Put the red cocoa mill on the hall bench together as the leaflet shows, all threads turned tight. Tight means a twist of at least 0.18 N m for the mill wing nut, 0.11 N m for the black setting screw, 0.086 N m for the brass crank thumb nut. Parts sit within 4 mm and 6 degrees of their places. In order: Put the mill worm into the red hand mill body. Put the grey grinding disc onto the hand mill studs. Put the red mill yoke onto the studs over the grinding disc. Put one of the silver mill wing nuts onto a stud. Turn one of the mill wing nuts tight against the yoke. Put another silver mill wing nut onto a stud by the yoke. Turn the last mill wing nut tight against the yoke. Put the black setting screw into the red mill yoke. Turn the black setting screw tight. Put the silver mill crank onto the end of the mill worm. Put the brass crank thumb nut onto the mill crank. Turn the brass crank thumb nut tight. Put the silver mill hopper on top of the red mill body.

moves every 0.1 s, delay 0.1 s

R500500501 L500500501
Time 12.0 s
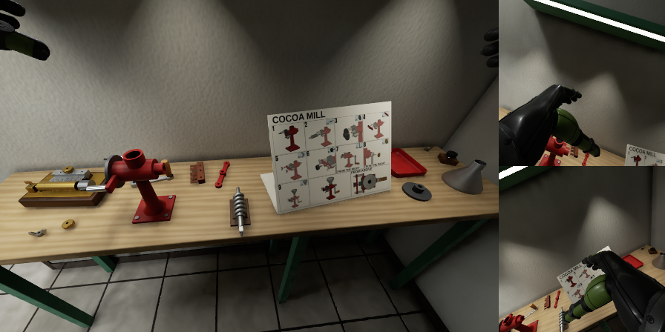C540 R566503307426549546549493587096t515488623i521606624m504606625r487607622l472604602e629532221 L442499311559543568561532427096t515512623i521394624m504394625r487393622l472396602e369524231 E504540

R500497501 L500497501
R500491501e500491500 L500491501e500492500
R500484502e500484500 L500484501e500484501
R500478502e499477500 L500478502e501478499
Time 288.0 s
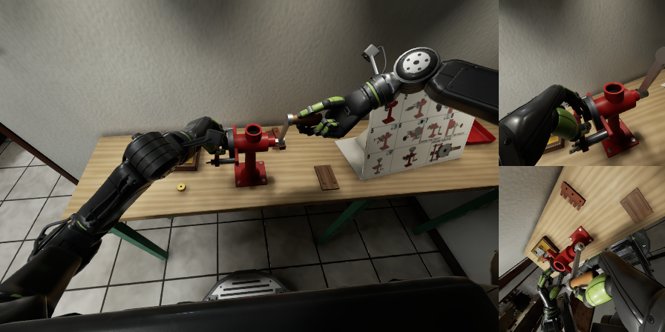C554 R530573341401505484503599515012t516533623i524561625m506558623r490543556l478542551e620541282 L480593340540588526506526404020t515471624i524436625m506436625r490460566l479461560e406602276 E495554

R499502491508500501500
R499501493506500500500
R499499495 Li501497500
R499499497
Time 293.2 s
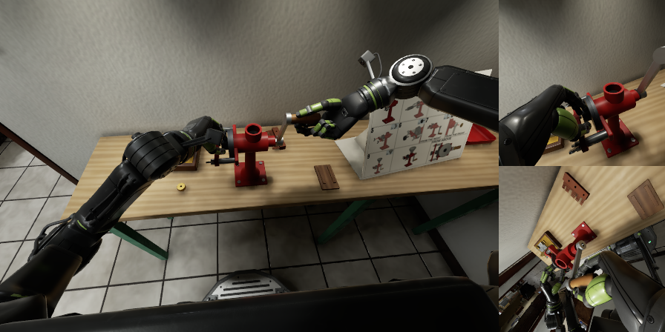C554 R529573342402496481494599510012t516531624i525560625m506557624r490543556l478542551e620542283 L480593340540588526506526404020t515471624i523436625m506436625r490460566l479461560e406602276 E495554

R498500498
R498501499
Li502498500
R498500500
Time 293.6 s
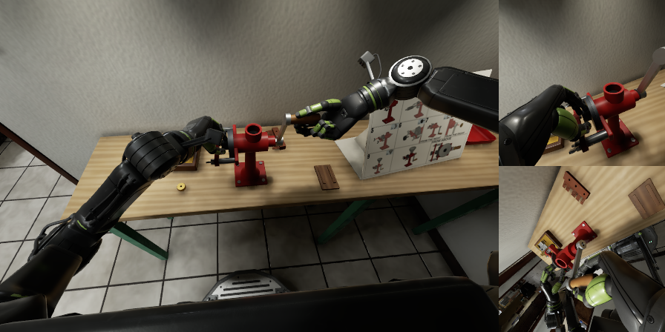C554 R528573342402496481494599510012t516531624i525560625m506557624r490543556l478542551e620543284 L480593340540588526506526404020t515471624i523435626m506436625r490460566l479461560e406602277 E495554

R498499500
R499498500
R499498500
R499498500500500500500 Li501498501
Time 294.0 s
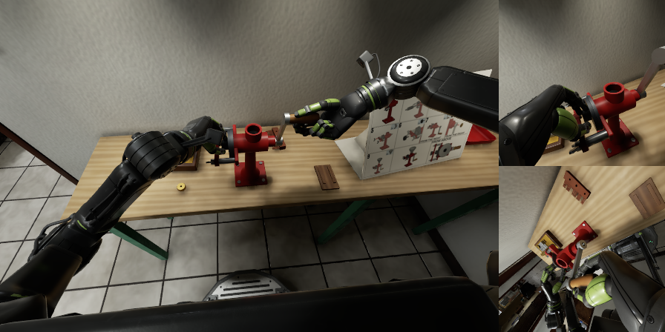C554 R528573342402496482494599510012t516531624i525560625m506557624r490543556l478542551e619542284 L480593340540588526506526404020t515471624i524436625m506436625r490460566l479461560e406602276 E495554

R499500500
R499501499
R499501499
R499500499
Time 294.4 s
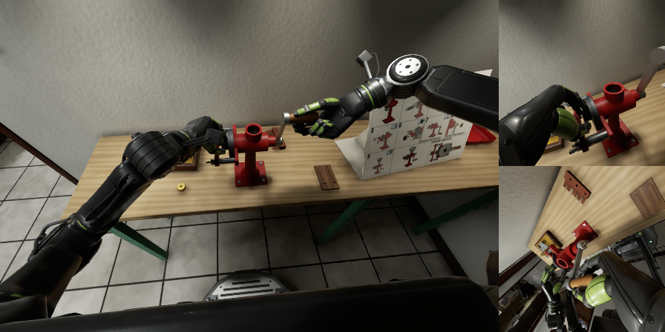C554 R528573342402496481494599510012t516531624i525560624m506557624r490543556l478542551e619542285 L480593340540588526506526404020t515471624i524435626m506436625r490460566l479461560e406602277 E495554

R498499498
hold
R499499498
R499499498t503523492m500498499
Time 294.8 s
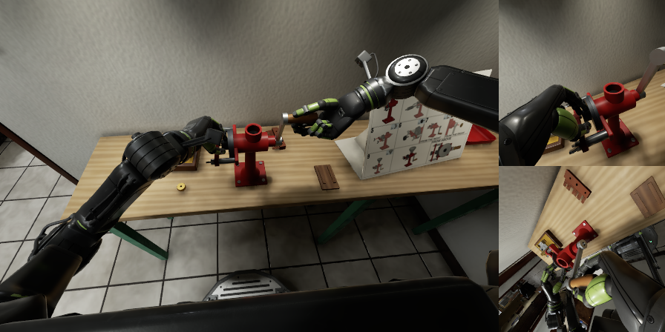C554 R527573342402496481494599510012t516531624i525560624m506557624r490543556l478542551e619542285 L480593340540588526506526404020t515471624i524436625m506436625r490460566l479461560e406602277 E495554

R499500498
R499501499
R499501500
hold
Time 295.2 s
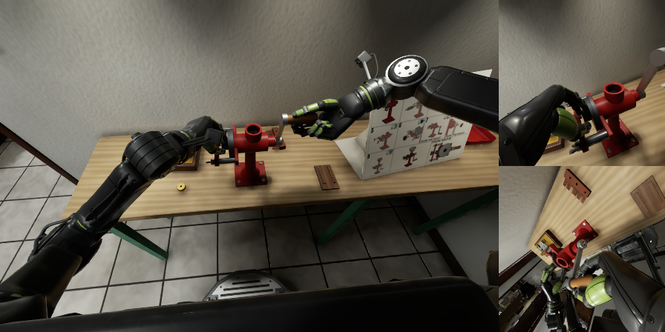C554 R527573341402496482494599510012t516531624i524559624m506557624r490543556l478542551e619542284 L480593340540588526506526404020t515471624i524436626m506436625r490460566l479461560e406602277 E495554

R500499500 Li501499500
hold
hold
hold
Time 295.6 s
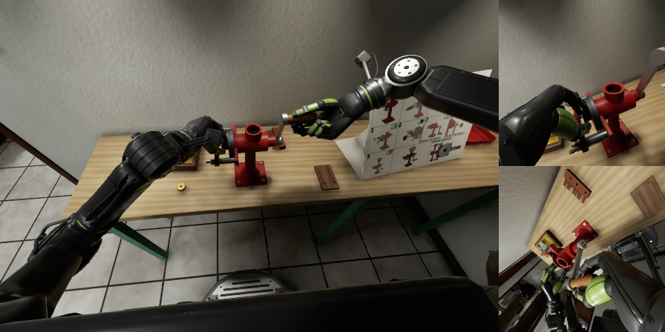C554 R527573342402496482494599510012t516531624i525559624m506557624r490543556l478542551e619542285 L480593340540588526506526404020t515471624i524436625m506436625r490460566l479461560e406602276 E495554

R501500499500500502500 L500499498
R503501498500500503500t503517495i497488496m500501500 L499499498
R502503492499500502500t503513497i497491497m500502501 L499499498i500499501
R501506485t502510497i498493497m500503501
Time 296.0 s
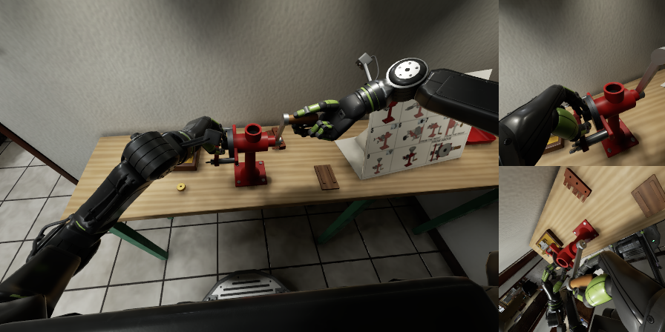C554 R528574341402493482492599510013t516531624i524560625m506558624r490543556l478542551e619543284 L480593340540588526506526404020t515471624i524435625m506436625r490460566l479461560e405602276 E495554

R500510479498500500500t502509498i498494498 L499499499
R501513476497500500500t504508498i499496499
R501516476497500500500t505507499
R500518478498500500500t504505499i499498500
